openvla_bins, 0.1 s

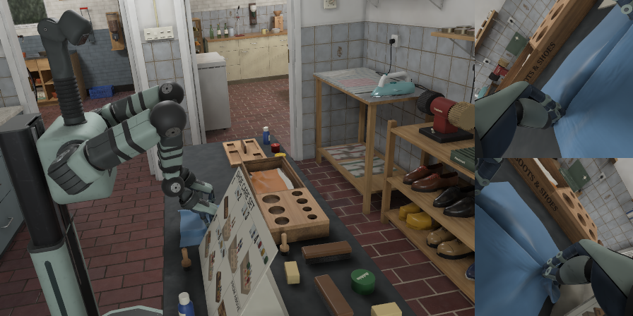R -89 227 1264, 8 92 39, 98 -14 12, 0, tips 14 36 105, 19 45 106, 2 40 104, -10 38 102. L -110 182 1431, 14 91 39, -98 19 -9, 0, tips 11 -40 102, 18 -38 104, 5 -41 105, -11 -38 102. Base. Camera 728, -8 -92 -39

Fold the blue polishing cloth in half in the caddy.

128 128 128 128 128 128 0 128 128 128 128 128 128 128 128 128 128 128 128 128 126 127 128 128 128 0 128 128 128 128 128 128 128 128 128 128 128 128 128 128 128
